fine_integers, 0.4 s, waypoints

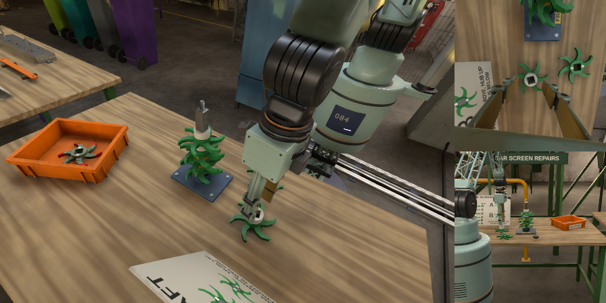R 782 -114 872, 0 0 -100, -99 14 0, 71. Base. Camera 1098 -48 1320, -65 -36 -68, -54 84 8
78183,-11440,87185,20542,-23736,3,7069,0,0,0

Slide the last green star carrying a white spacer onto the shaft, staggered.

78033,-11478,81713,20531,-23802,-27,7069,0,13,0
